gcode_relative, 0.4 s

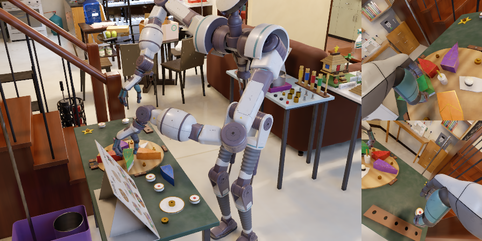R 379 -541 964, 0 1 -100, 98 -21 0, 66, tips 21 15 154, 30 101 155, 6 101 154. L 648 -173 875, -1 0 -100, -80 60 1, 47, tips 21 -23 153, 30 -91 155, 6 -91 154. Camera 1436 1262 1819, -56 -70 -43, -77 64 -3

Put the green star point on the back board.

T1 G91 G1 X0.0 Y0.0 Z0.0 A0.0 B0.0 C0.0 S66.2
T2 G91 G1 X-0.1 Y-0.5 Z-10.6 A0.0 B0.0 C0.0 S32.7
